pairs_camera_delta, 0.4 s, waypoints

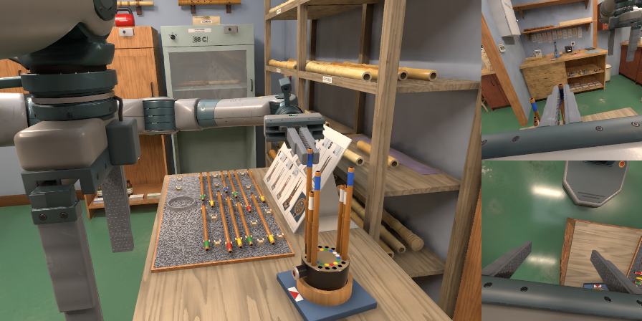R -133 118 331, 3 95 31, -14 -31 94, 128. L 127 -8 610, 6 47 -88, -100 5 -4, 9. Base. Camera 489, -3 -95 -31

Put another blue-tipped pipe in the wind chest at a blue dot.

R: position x=+0 y=+0 z=+0 rotation rx=-0.2 ry=+0.0 rz=-0.1 | L: position x=+1 y=+19 z=+7 grip=-9 | base forward=+0 left=+0 turn_left=+0.0
